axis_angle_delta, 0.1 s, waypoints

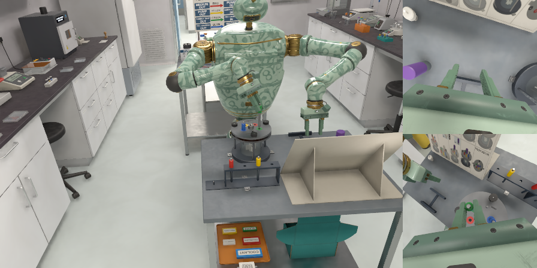R 467 -18 247, 41 40 -82, 70 -71 0, 16. L 485 230 109, 20 1 -98, 0 -100 -1, 50. Base. Camera 1685 -284 821, -87 0 -49, 4 100 -7

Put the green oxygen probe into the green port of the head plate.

right position: 0.0 0.0 -0.6; rotation: 0.01 0.37 0.93 0.8; gripper: 0.0
left position: 0.0 0.1 0.0
base: 0.0 0.0 0.0
